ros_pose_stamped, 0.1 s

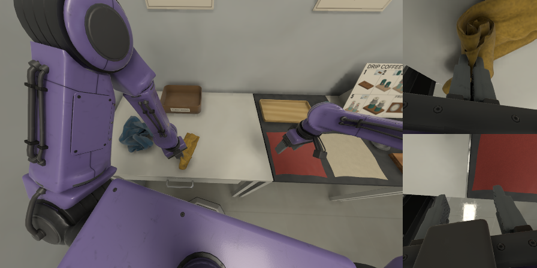R 459 -253 960, 0 0 -100, 50 -87 0, 64. L 334 196 858, 8 -8 -99, 74 -66 11, 8. Base. Head 17 58. Camera 114 17 1474, 51 16 -85, 29 -96 0
right_pose: {position: {x: 0.4592, y: -0.2531, z: 0.9596}, orientation: {x: -0.966, y: -0.259, z: 0.002, w: 0.001}}
right_gripper: {position: 0.0644}
left_pose: {position: {x: 0.3341, y: 0.1956, z: 0.8583}, orientation: {x: 0.912, y: 0.407, z: 0.020, w: 0.054}}
left_gripper: {position: 0.0077}
base: {forward: 0.0000, left: 0.0000, turn_left: 0.000}
head: {pan: 0.296, tilt: 1.013}

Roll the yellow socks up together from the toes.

right_pose: {position: {x: 0.4603, y: -0.2511, z: 0.9597}, orientation: {x: -0.966, y: -0.259, z: 0.002, w: 0.000}}
left_pose: {position: {x: 0.3387, y: 0.1971, z: 0.8703}, orientation: {x: 0.884, y: 0.461, z: -0.044, w: -0.061}}
left_gripper: {position: 0.0057}
head: {pan: 0.295, tilt: 1.013}
